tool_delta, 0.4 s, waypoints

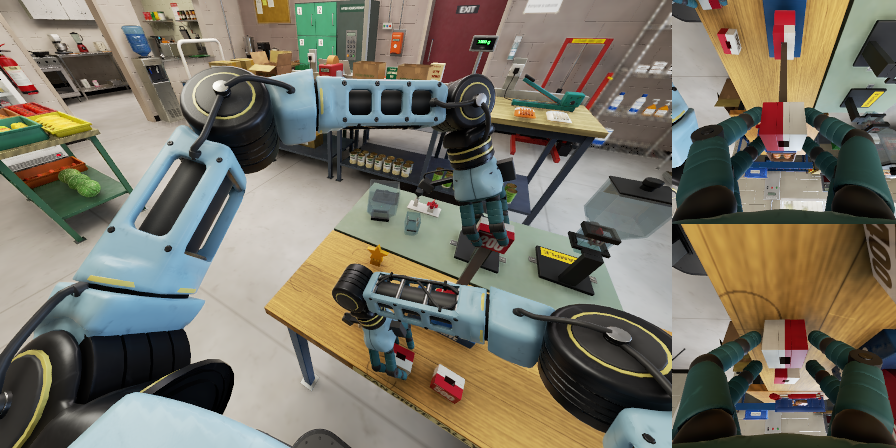R 139 552 183, 47 84 -25, 46 0 89, 48, tips 18 -31 131, 19 33 131, -19 33 131, -19 -33 131. L 275 272 293, 45 85 -28, 52 1 85, 36, tips 18 25 130, 19 -27 131, -19 -26 131, -19 26 130. Base. Camera 1345, 0 66 75, 100 0 0

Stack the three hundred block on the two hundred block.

R503499505500500500474t500517496i500476494m500476494r500525494 L513499522500500500485t500483495i500526491m500526490r500474491
